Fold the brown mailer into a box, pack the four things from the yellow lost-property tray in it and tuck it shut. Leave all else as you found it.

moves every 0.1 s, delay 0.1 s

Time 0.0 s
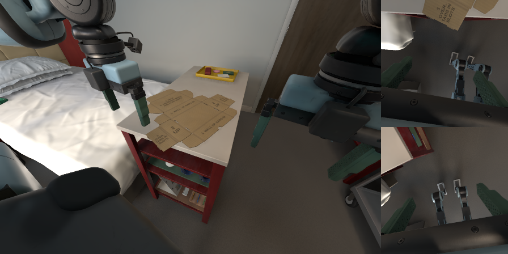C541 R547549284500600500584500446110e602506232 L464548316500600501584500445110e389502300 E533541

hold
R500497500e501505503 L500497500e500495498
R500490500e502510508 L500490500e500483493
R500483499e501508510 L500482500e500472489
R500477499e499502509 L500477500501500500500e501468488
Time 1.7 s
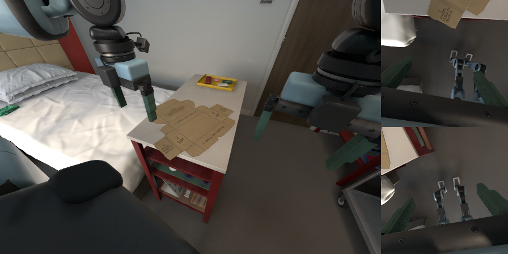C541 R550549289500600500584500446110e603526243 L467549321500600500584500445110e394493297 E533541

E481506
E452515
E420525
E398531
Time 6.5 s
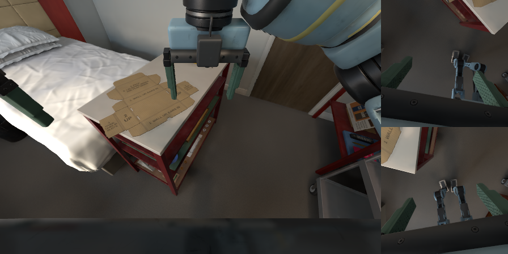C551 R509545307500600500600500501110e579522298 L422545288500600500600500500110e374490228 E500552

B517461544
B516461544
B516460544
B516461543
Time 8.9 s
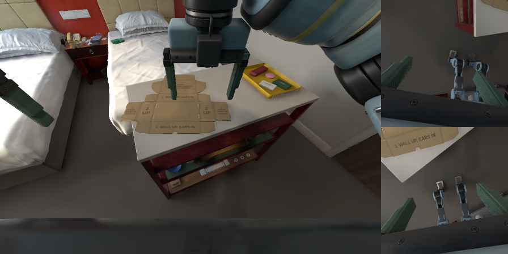C551 R509545307500600500600500501110e578522298 L422545288500600500600500500110e374490227 E500552

B506483518
B505485516
B505487515
B505489513
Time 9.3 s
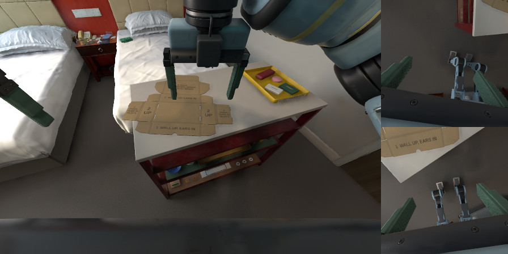C551 R509545307500600500600500501110e578522298 L422545288500600500600500500110e374490227 E500552

B504491510
B503492508
B502494507
B501496505
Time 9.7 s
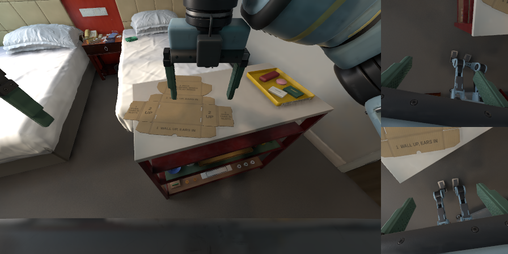C551 R509545307500600500600500501110e579522298 L422545288500600500600500500110e374490227 E500552

B501498502
B501498501
B502496502
B504493504
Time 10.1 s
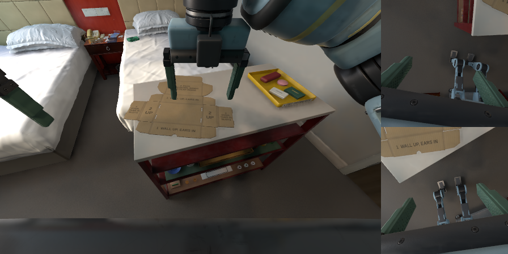C551 R509545307500600500600500501110e579522298 L422545288500600500600500500110e375490228 E500552

B506488506
B508483508
B510480510
B512477513
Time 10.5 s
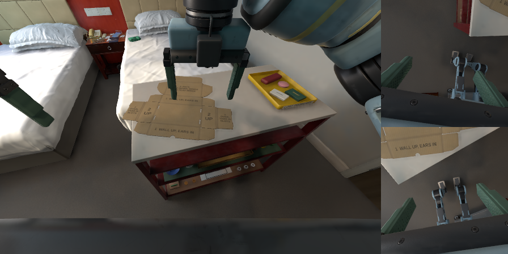C551 R509545307500600500600500501110e579522298 L422545288500600500600500500110e375490228 E500552

B514474514
B516470516
B517468517
B518466517
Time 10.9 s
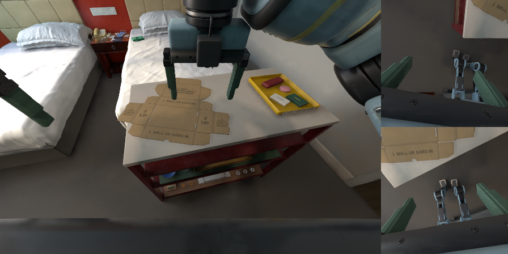C551 R509545307500600500600500501110e579522298 L422545288500600500600500500110e375490228 E500552

B518464518
B519463519
B520463520
B520463520
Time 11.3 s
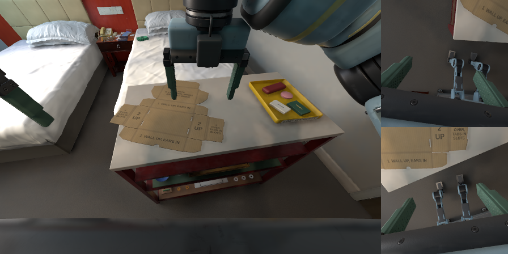C551 R509545307500600500600500501110e579522298 L422545288500600500600500500110e374490228 E500552

B519464519
B519464519
B518466518
B517468517
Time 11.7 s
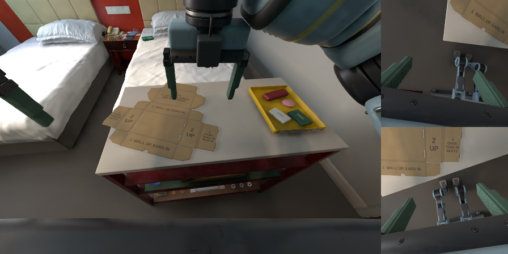C551 R509545307500600500600500501110e579522298 L422545288500600500600500500110e374490228 E500552

B515470516
B514472515
B513475513
B511479511
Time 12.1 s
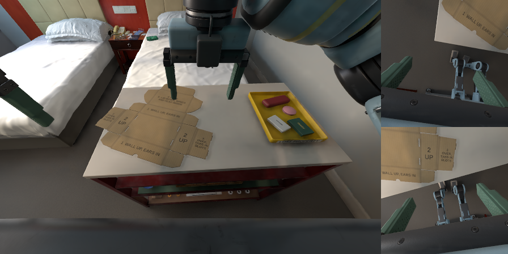C551 R509545307500600500600500501110e578522298 L422545288500600500600500500110e374490227 E500552

B509483509
B507486507
B505491505
B502495502
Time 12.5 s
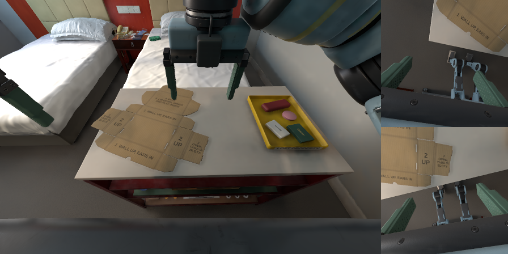C551 R509545307500600500600500501110e579522298 L422545288500600500600500500110e374490227 E500552

hold
hold
hold
hold
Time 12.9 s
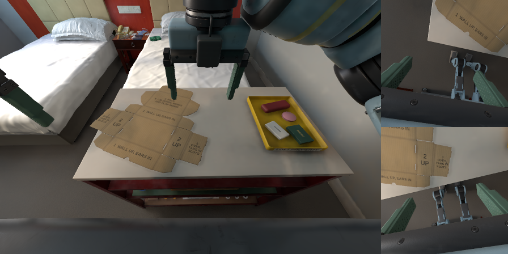C551 R509545307500600500600500501110e579522298 L422545288500600500600500500110e374490228 E500552

hold
hold
L498500500
L495500501501499499500
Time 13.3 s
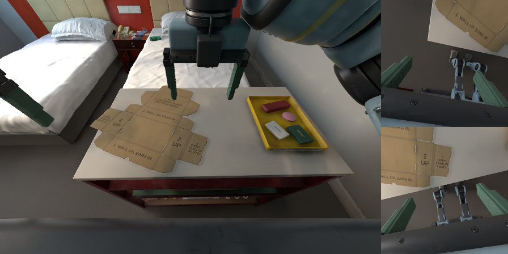C551 R509545307500600500600500501110e579522298 L422545288500600500600500500110e374490227 E500552

L491500502501497498500
L488501503502496498500e494507492
L485501503502496497500e493509490
L482502503502495496500e490513489
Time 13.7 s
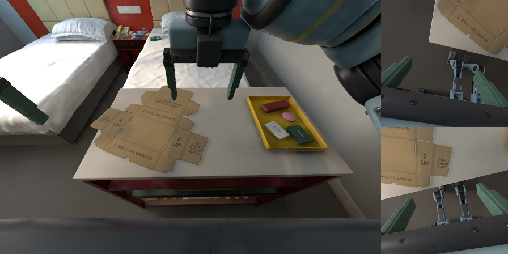C551 R509545307500600500600500501110e579522298 L418545289502600502600498504110e372492225 E500552

L479504503502494496500e488517489
L477506504503494495500e487520488
L477508504503494495500e487524489
L477511504502494494500e487527490
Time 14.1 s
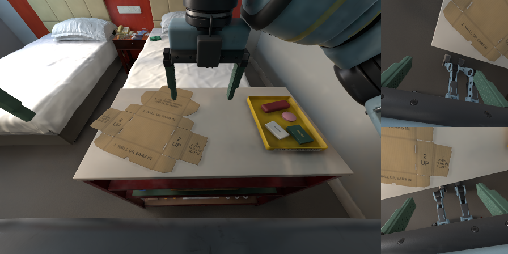C551 R509545307500600500600500501110e579522298 L410547290509599506599490512110e367500220 E500552

L477515505502495493500e487530492
L478518506502495493500
L481522507501496493500
L486525508500497493500e490537502
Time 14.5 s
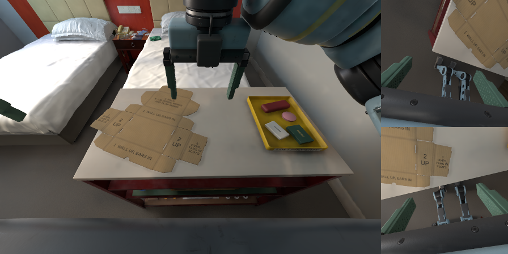C551 R509545307500600500600500501110e579522298 L401552292518598510596481518110e361513217 E500552

L491528510500499493500e492537506
L496530513500500493500e494538510
L501531515499501494500e496537516
L507531517499504495500e499536521
